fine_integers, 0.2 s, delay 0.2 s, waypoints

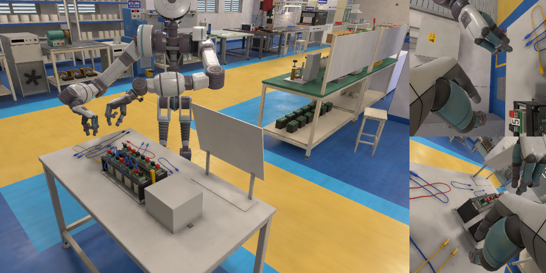R 595 -447 173, 27 7 -96, 31 94 15, 10, tips 21 36 153, 24 79 155, 8 54 93. L 682 -277 281, 67 -7 -74, 0 100 -8, 8, tips 21 -38 153, 23 -79 155, 9 -54 93. Base. Camera 2136 180 920, -90 3 -44, 2 100 3
59494,-44721,17347,4789,28400,1641,1011,2102,3638,15279,2351,7936,15474,823,5441,9265,68228,-27749,28112,-342,24041,-1040,803,2098,-3784,15314,2326,-7852,15502,890,-5402,9311,0,0,0

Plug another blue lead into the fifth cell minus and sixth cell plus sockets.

49683,-43805,10522,10005,29494,557,1022,2118,3632,15276,2342,7962,15474,816,5437,9271,68256,-27749,28108,-363,24152,-948,783,2105,-3764,15304,2266,-7839,15502,889,-5434,9245,57,-24,-4
